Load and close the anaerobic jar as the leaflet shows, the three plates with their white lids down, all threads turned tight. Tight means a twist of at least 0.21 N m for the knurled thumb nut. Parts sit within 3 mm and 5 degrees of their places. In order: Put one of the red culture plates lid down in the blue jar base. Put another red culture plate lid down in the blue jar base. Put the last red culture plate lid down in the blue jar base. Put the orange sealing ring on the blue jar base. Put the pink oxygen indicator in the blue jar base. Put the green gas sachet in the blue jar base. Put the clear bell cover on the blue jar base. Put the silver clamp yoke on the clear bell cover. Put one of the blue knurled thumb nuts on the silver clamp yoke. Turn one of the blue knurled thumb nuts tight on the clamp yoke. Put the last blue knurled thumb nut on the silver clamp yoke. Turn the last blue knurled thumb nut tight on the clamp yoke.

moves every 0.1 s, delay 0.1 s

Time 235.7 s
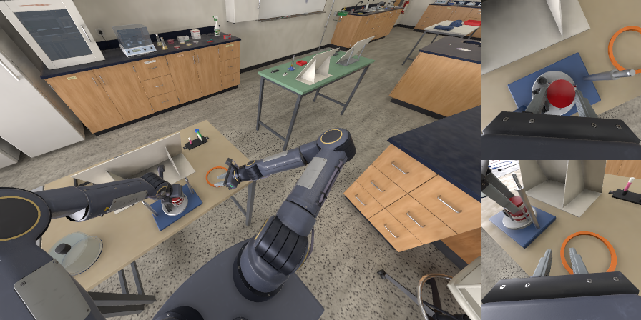C548 R469671363423561517521500598035e575587339 L424667340494594534599501514055e411556267 E463549

L499505499
L499505498
L500504499
hold
hold
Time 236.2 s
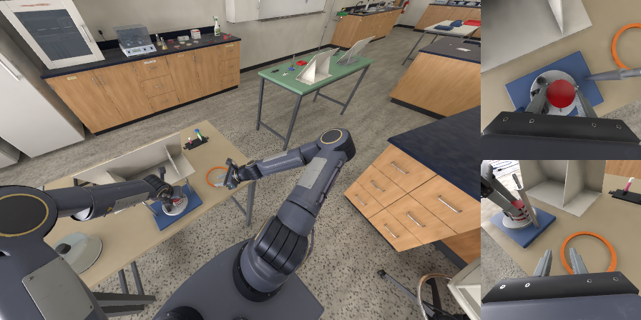C548 R469671363423561517521500598035e575587339 L424670340494594534599501514055e412557269 E463549

L500500498
L500500498500500500510
L500500498500500500507
hold
hold
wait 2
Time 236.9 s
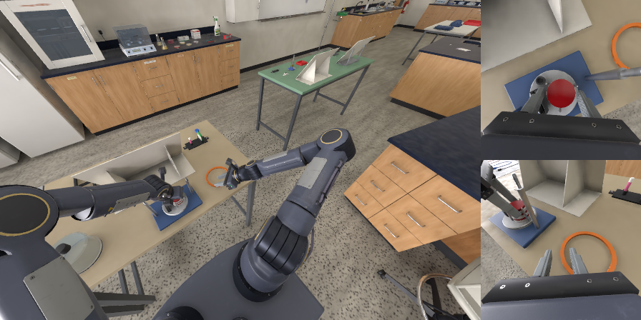C548 R469671363423561516521500598035e575587339 L424670340494594534599501514065e412557269 E463549

hold
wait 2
R496503500 L499492499
R492508501 L500483498
R488515501 L501471492
R487518502500500499500 L502464486
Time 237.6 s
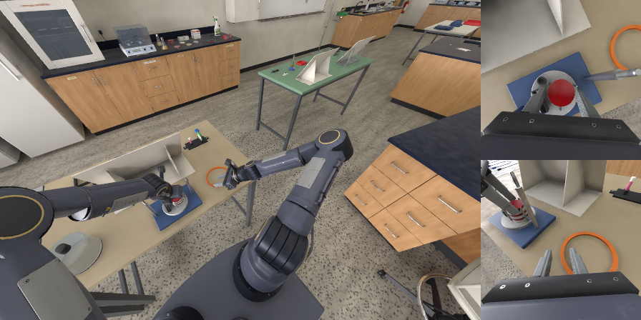C548 R468673364423561516521500598035e574589341 L424667340494594534599501514062e411556267 E463549

R489518501 L502467484
R493515500 L501477485
R498511499 L501488490
R500506500500500500500
hold
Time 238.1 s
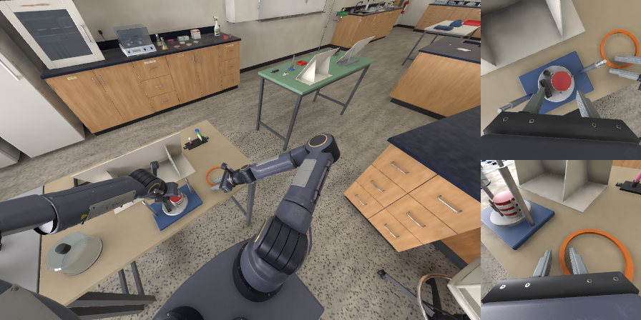C548 R463681365423562516521500598035e570598346 L425654334494594534599501514062e410548256 E463549

hold
R500499498
R500499498500500500465
hold
hold
hold
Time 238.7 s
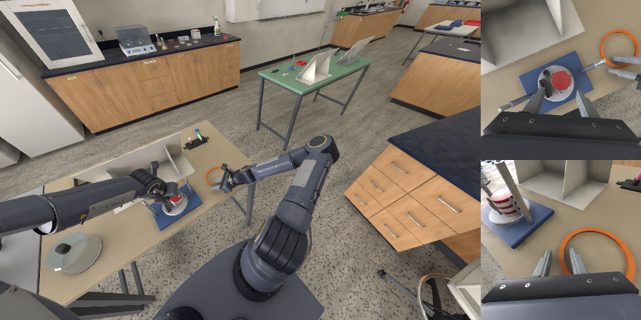C548 R463682365423562516521500598035e570599346 L425654334494594534599501514062e410549256 E463549

hold
hold
hold
hold
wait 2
R500492499 L496497490502499500503
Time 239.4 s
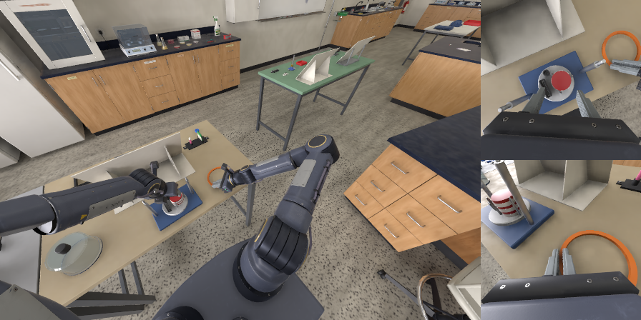C548 R464682365423562516521500598007e570599346 L425654334494594534599501514062e410549256 E463549

R500482499 L491494479505498501506
R499465498 L484490464509497502500
R499453498 L480489454511496503509e519473458
R499457497 L482490459510496503500
R499467498 L486492470507497502500
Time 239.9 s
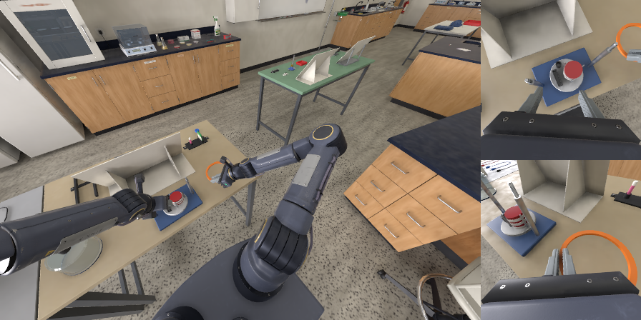C548 R463667365423562516521500598007e569585343 L418650319490589545598502519071e414541244 E463549

R498474498500499500500 L487494478505497502500
R497474498 L487495479505497502500
R497473496 L488494478506498501504e506493481
R494473492501499501500 L484493477507498501500
R489474488501497500500 L478493477507497502500
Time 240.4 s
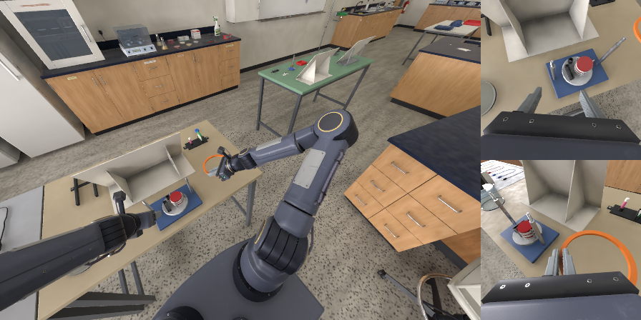C548 R462653364423562515520500598007e565569336 L411647308485583554597502523075e421535232 E463549

R486473485500496500500e488478488 L475492478508496502500
R485474484500496500500 L475491479508497502503
R482478480500496500500 L472490481509497503500
R478483476500495500500 L469490484509497503500
R476485474500494500500 L466491486509497503500
